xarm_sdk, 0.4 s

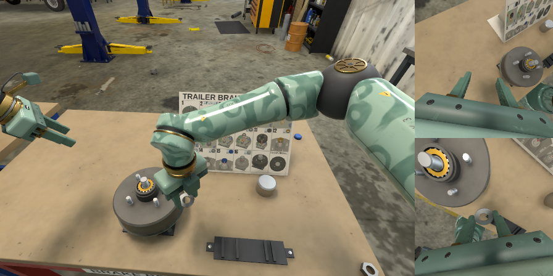R 402 -19 982, -2 -2 -100, 48 -87 1, 40. L 594 274 1081, 25 -44 -86, -88 -47 -1, 56. Base. Head -12 42. Camera 133 -17 1425, 73 -15 -67, -21 -98 0
right.set_servo_cartesian([401.6, -18.6, 982.4, 179.6, 1.3, 29.0])
right.set_gripper_position(307)
left.set_servo_cartesian([593.6, 273.9, 1080.9, -179.2, -30.4, -62.3])
left.set_gripper_position(432)
base.move(0.0, 0.0, 0.0)
head.move(-11.9, 42.1)

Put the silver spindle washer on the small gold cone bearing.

right.set_servo_cartesian([447.8, 57.3, 1017.5, 179.7, 0.9, 29.0])
right.set_gripper_position(263)
left.set_servo_cartesian([593.5, 273.8, 1080.9, -179.2, -30.5, -62.3])
head.move(-11.8, 42.1)
